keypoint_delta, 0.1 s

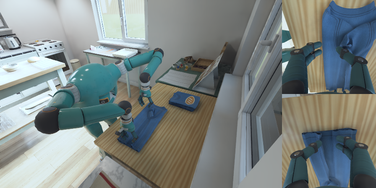R -98 643 490, 1 100 -1, -83 1 56, 37, tips 0 -28 145, 12 27 146, -12 26 146. L 8 629 780, 0 100 0, 82 0 -57, 37, tips 0 27 145, 12 -27 147, -12 -26 146. Base. Camera 687, -3 56 83, 100 5 0

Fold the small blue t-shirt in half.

R497482502496501503504500498t500500500i500501500m500500500 L500483503495501504502500499t500500500i500500500m500499500 B500500500
